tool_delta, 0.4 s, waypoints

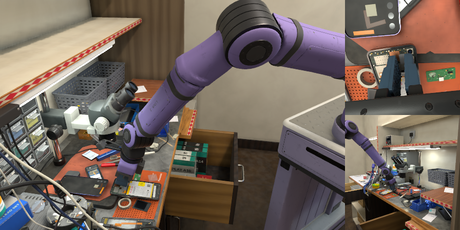R -170 604 669, -35 94 3, 7 0 100, 10. Camera 646, -1 48 88, 100 1 0

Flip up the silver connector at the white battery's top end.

R496499498500516500498
